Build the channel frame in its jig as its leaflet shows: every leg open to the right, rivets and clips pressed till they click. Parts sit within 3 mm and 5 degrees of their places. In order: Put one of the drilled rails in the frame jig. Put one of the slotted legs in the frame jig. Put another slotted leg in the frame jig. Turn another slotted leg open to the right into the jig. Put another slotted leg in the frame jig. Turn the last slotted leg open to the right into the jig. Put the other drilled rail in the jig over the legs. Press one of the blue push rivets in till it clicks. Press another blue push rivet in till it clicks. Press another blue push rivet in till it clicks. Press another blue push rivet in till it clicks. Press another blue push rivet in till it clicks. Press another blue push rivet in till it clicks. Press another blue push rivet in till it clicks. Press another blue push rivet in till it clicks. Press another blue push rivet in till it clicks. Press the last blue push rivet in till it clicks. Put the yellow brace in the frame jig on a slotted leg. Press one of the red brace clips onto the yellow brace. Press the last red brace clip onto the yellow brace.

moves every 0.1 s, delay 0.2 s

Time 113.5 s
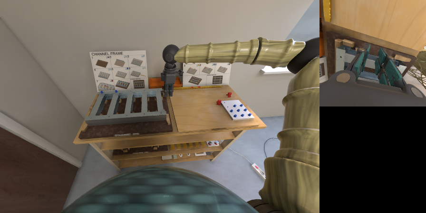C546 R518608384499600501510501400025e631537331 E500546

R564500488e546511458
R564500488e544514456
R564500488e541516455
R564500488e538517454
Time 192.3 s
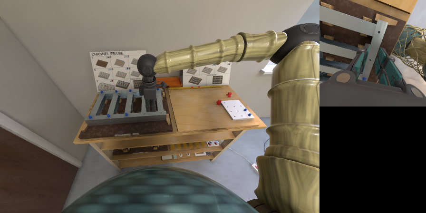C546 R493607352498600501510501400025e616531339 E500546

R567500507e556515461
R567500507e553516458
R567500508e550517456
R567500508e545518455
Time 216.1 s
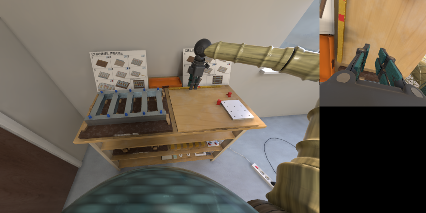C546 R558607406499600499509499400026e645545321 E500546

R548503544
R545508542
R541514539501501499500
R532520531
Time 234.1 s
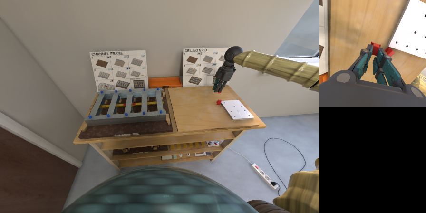C546 R593615403501600501513501401013e661553304 E500546

R434498489e477492528
R434497489e474490529
R435497488e471490530
R435497488e469490530
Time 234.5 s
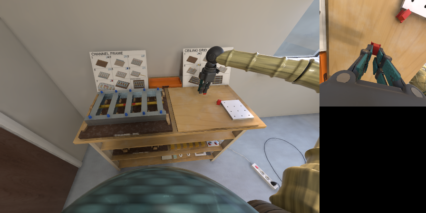C546 R564614398501600501512501401013e651549316 E500546

R435497489e466491531
R434498489
R435498489
R435497489
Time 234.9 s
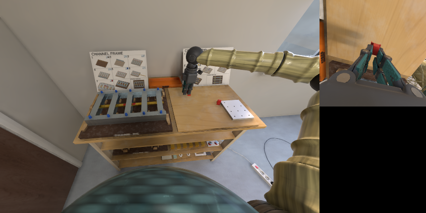C546 R536613392500600501512501401013e635544330 E500546

R435497488500501501500e456492528
R435497488e453494527
R435497489e450494526
R435497489e448494524
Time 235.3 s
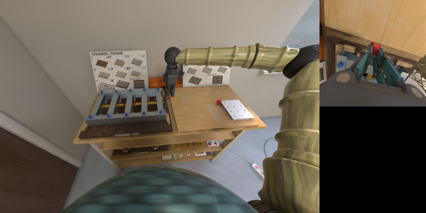C546 R507612387500600501511501401013e615540343 E500546

R435498489
R436498488
R436497489
R435497489
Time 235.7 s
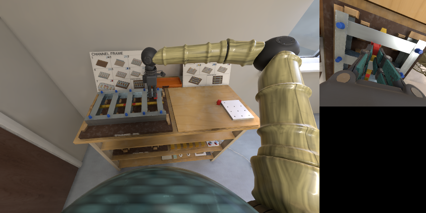C546 R478611382500600500511500401013e591537352 E500546

R437497489e444499511
R442498489500501501500e447501508
R452499491e455501505
R462500494e464502503
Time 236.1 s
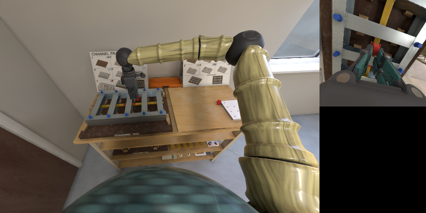C546 R451610377500600500511500401013e566536357 E500546

R475503496
R486506498
R494505499
hold
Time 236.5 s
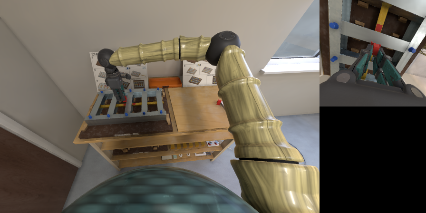C546 R436611374499600500510500401013e555537358 E500546

hold
hold
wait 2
R501499500
hold
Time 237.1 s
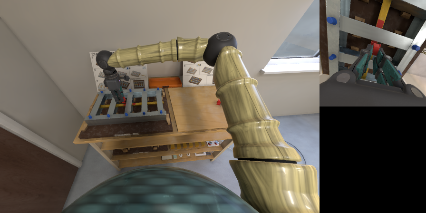C546 R435612374499600500510500401013e554537358 E500546

hold
R500500500
hold
R500501500
R500502500
R499504500500500499500
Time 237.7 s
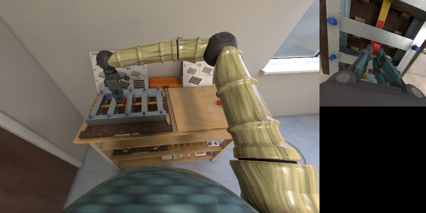C546 R435612374499600500510500401013e555537358 E500546

R499506500
R499506500
R499505500501499500500
R500505500
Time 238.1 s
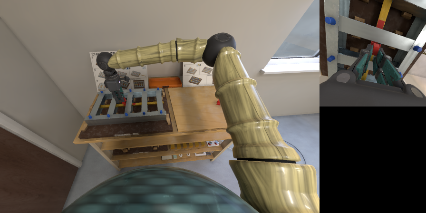C546 R435614374500600500510500401013e554538358 E500546

R500506500
R500506500
R500506500
R500505500
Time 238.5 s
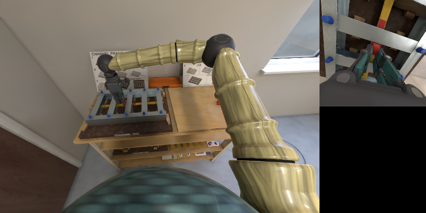C546 R435617374500600501511501401013e553539359 E500546

R500505500
R500505500
R500505500
R500505499
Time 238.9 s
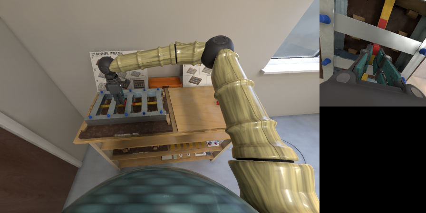C546 R435619375500600501511501401013e553540359 E500546

R499506500
R499506500
R500505500
R500508500
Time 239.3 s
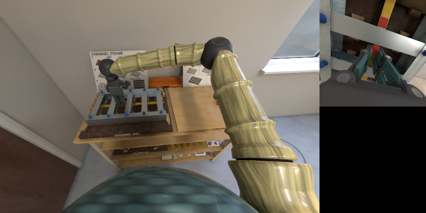C546 R435621375500600501511501401013e553541360 E500546

R500510500
R499511500
R499509500
R499507500
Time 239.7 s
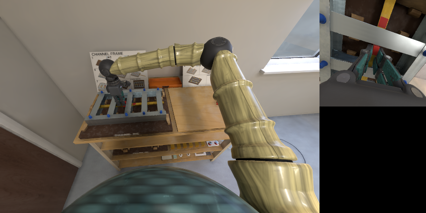C546 R435621375501600502511502401013e552541360 E500546

R499504500
R500502500
R499500500
hold
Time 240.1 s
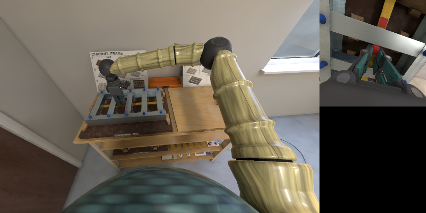C546 R435621374500600501511501401013e553541359 E500546

hold
R500500500500500500517
hold
hold
hold
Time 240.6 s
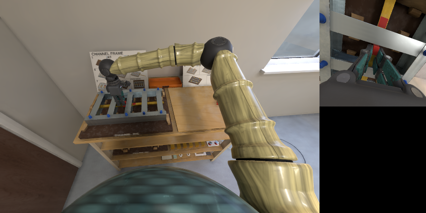C546 R435621374500600501511501401025e553541359 E500546

hold
hold
R500498500
R500490500
R501480499
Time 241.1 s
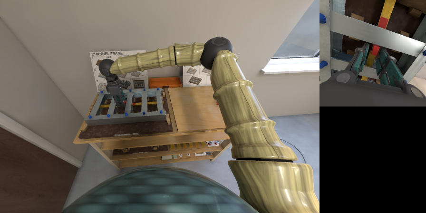C546 R435621374500600501511501401030e553541359 E500546

R510478500
R522483501500501500500
R540489503500503500500
R554493504500504500500
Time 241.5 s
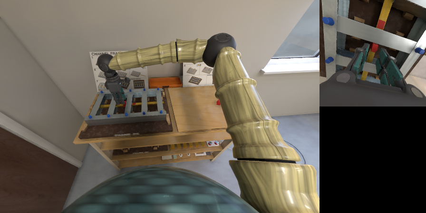C546 R438613375500600501511501401030e558536358 E500546

R563497505499504500500e560501492
R566499505499504500500
R566501505499504500500
R566500504500504500500
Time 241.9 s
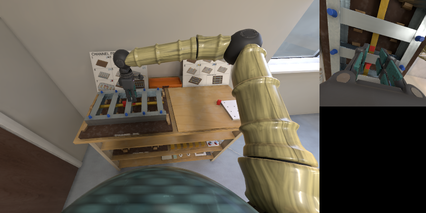C546 R462611377500600501505501400030e583535354 E500546

R566500504500504499500
R567500505499504499500e557505476
R566500505499504499500e556508474
R567500504500504499500e554508471
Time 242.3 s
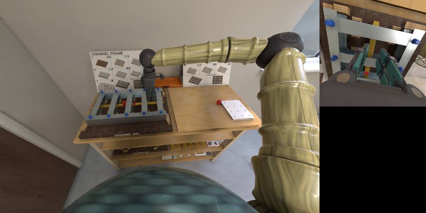C546 R491611379499600502499501400030e610536344 E500546

R567500504500504499500e552508468
R566501505499504499500e550509466
R566501505499504499500e547510465
R567500505500504499500e545511463
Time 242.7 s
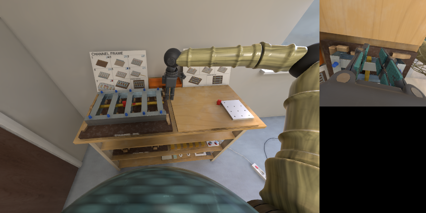C546 R520611381499600501493501400030e633540330 E500546

R567499504500504499500e542511461
R566500505500504499500e538512461
R566500505500504499500e534513462
R566500505499504499500e532513462
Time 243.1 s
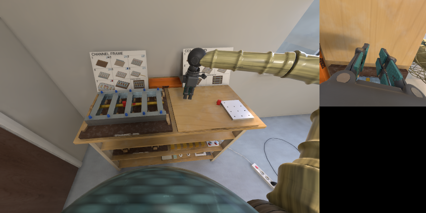C546 R549611383500600501487501401030e652545313 E500546

R567500505499504500500e528513463
R566500505500504499500e526513463
R563501505500504499500e522512466
R559503504500504499500e519513469
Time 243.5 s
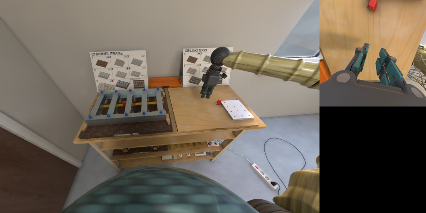C546 R578611385499600501481500402030e665551297 E500546

R550508504500503499500
R539513503500503499500
R524516502
R509515501
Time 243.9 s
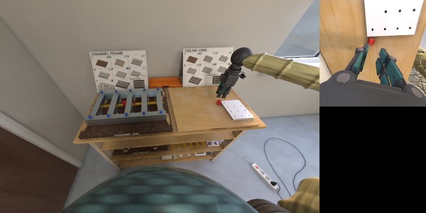C546 R602613387499600501476501403030e671557286 E500546

R502509500
R500503500
hold
hold
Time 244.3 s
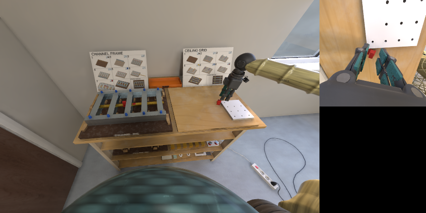C546 R607618387500600501475501403030e672558285 E500546

hold
hold
R498499499
hold
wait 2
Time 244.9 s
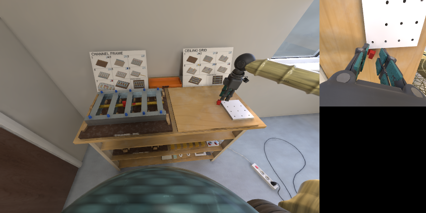C546 R607618387500600501475501403030e672558285 E500546

R500503500500503500500
R500508500500505500500
R500514500500504500500
R500517500
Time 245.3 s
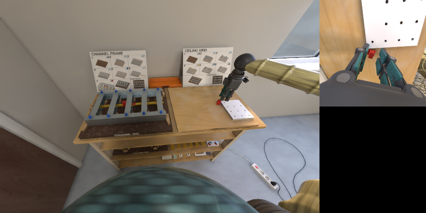C546 R607620387500600501472501404030e672558285 E500546

R499517499500501500500
R499514499
R499507500
hold
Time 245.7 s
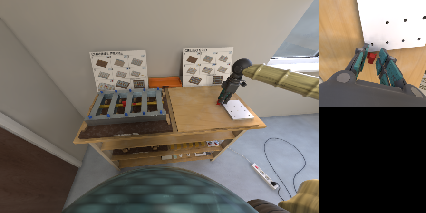C546 R607627387500600501469501405030e672560285 E500546

hold
R500500499500500500470
hold
hold
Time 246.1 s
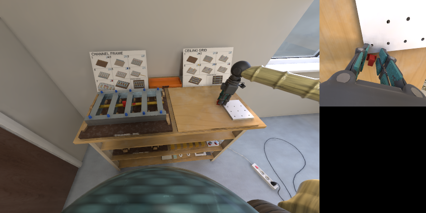C546 R607628387500600501469501405030e672560285 E500546

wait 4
R499499500
hold
hold
hold
R498488500
R495476500
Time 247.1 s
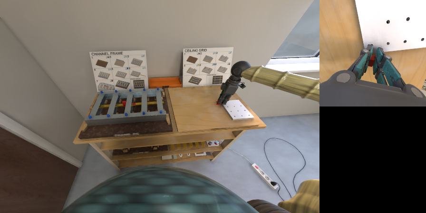C546 R607628387500600501469501405013e672560285 E500546

R480471498500498499500
R463474497500497499500e491489516
R448481498500496500500e486489525
R439489497499495500500e481486532
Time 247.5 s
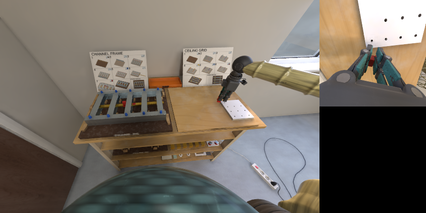C546 R601619386501600501471501404013e670556289 E500546

R435493496499494500500e478485535
R434495496500494501500e475486536
R434496495500495501500e473487536
R434497495500495501500
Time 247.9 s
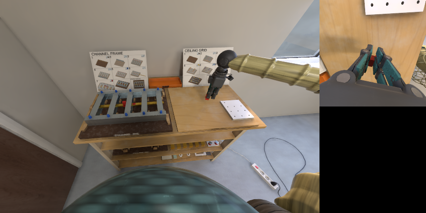C546 R575614385501600501478501402013e660550304 E500546

R434497496500495501500
R434496497500495501500
R434496496500495500500e460489538
R434497496500494500500e458491537
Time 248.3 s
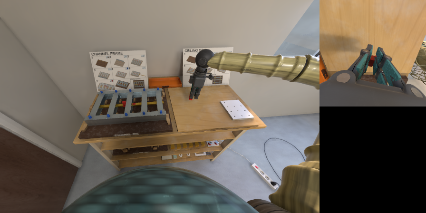C546 R546612383501600501486501401013e645543320 E500546

R434497496500494501500e455491535
R434496496500495501500e453491533
R434496496500495501500
R434497497500495501500
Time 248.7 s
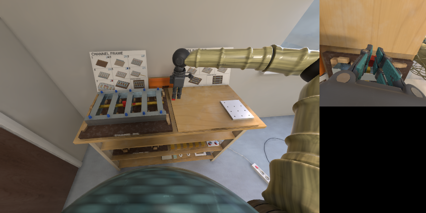C546 R517611381501600500494500400013e625538336 E500546

R435497496501495501500
R435496496501495501500e446496524
R437496496500494501500e446498521
R442498497500495501500e448498517
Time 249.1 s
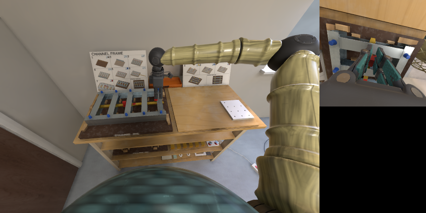C546 R488610379501600501502501400013e600535348 E500546

R451498498501496501500e456500513
R461499498501497501500
R474504499500498501500
R485507499
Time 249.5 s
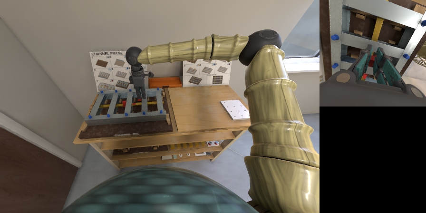C546 R465609377501600501509501400013e581535354 E500546

R494505500
R499501500
hold
hold
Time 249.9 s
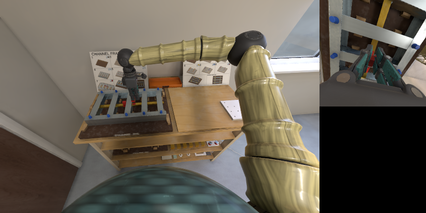C546 R459611377500600500510500401013e577536356 E500546

hold
hold
hold
R501500500
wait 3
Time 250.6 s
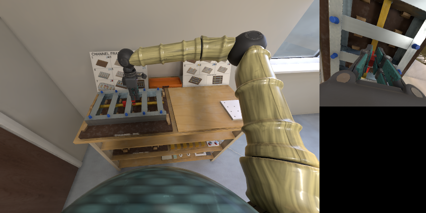C546 R459611377500600501510501401013e577536355 E500546

R500501500
R500504499
R499505499
R499505500
R499505500
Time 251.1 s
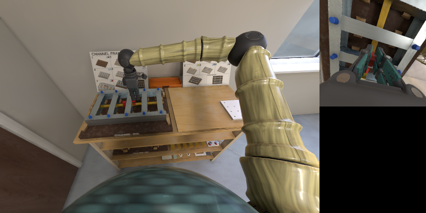C546 R459612377500600500510500401013e577536356 E500546

R500506500
R500506500
R500505500
R500505500
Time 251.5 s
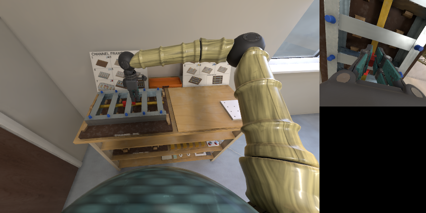C546 R459614377500600500510500401013e577537356 E500546

R500505500
R499505500
R499506499
R500506499
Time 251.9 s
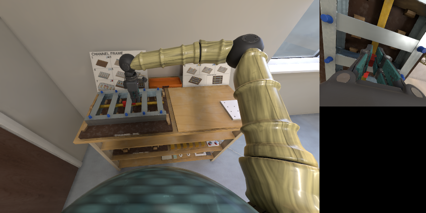C546 R459617377500600501510501401013e577538357 E500546

R500505500
R500505500
R500506500
R500506500
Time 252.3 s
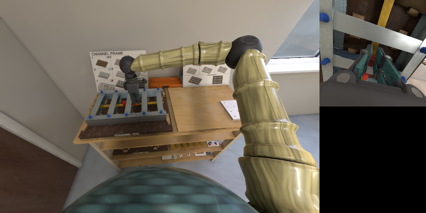C546 R459619377500600500510500401013e576540357 E500546

R500506500
R500509500
R500511500
R500512500
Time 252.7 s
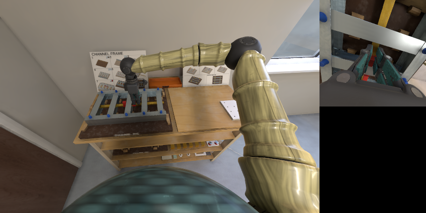C546 R459620377499600501510501401013e577540357 E500546

R500510500
R500508500
R500505500
R500503500
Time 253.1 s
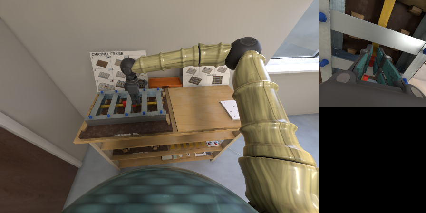C546 R459620377499600501510501401013e577540357 E500546

R500500500
R500499500
hold
hold
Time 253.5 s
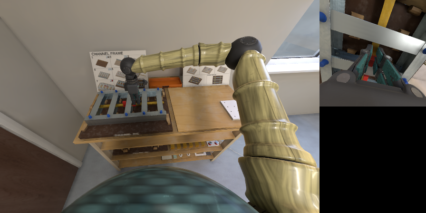C546 R459620377499600500510500401013e577540357 E500546

R500499500501500499517
hold
hold
hold
hold
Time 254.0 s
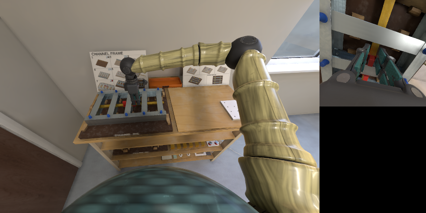C546 R459620377500600501510501401030e577539357 E500546

hold
R500497500
R502488500
R506478499500499500507
R520471497
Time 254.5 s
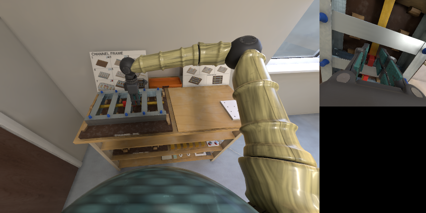C546 R459619377500600501510501401030e577538356 E500546

R534467496500500500515
R545467495e545489483
R550469495499500500508
R549473495
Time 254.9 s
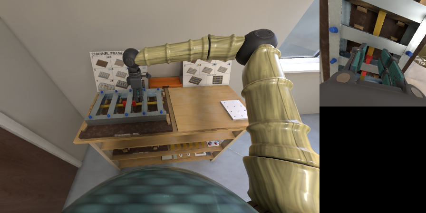C546 R470606376500600502511502401046e591532351 E500546

R546475495499500499508
R539479495
R531483497
R523488498
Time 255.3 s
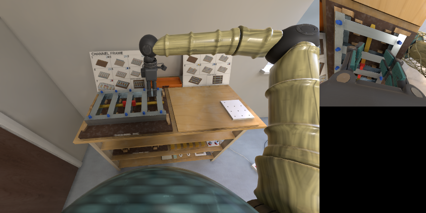C546 R491594374499600501511501401060e609528342 E500546

R516492498
R508496499
hold
R499500500500500500500
